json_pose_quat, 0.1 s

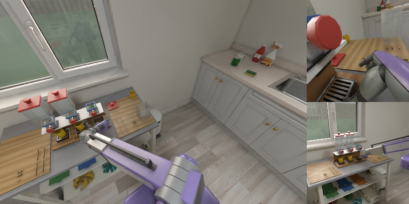R 728 117 66, 77 -6 -63, -9 -100 -2, 55, tips 15 -4 122, 16 97 120, 6 36 87, -8 31 79, -18 32 70. Base. Camera 23 125 874, 58 -41 -71, -58 -82 0
{"arm": {"position": [0.728, 0.117, 0.066], "rotation": [0.011, 0.903, -0.044, 0.427], "gripper": 0.055, "thumb": [0.015, -0.004, 0.122], "index": [0.016, 0.097, 0.120], "middle": [0.006, 0.036, 0.087], "ring": [-0.008, 0.031, 0.079], "little": [-0.018, 0.032, 0.070]}, "base": [0.000, 0.000, 0.000]}

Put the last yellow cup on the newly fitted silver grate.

{"arm": {"position": [0.742, 0.063, 0.078], "rotation": [-0.001, 0.897, -0.047, 0.439], "gripper": 0.051, "thumb": [0.015, 0.000, 0.122], "index": [0.015, 0.095, 0.121], "ring": [-0.008, 0.031, 0.078], "little": [-0.018, 0.033, 0.071]}}
